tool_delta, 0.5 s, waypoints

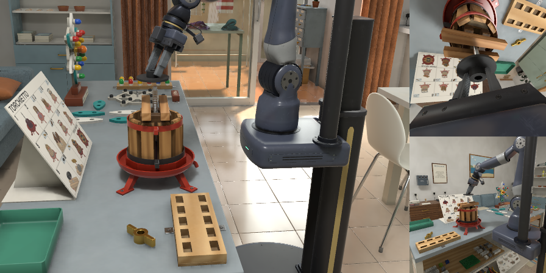R -135 262 1229, -38 88 -29, 60 0 -80, 37. Base. Camera 587, 1 35 94, 100 -2 0

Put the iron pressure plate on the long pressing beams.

R505508509499500499490 B500500500
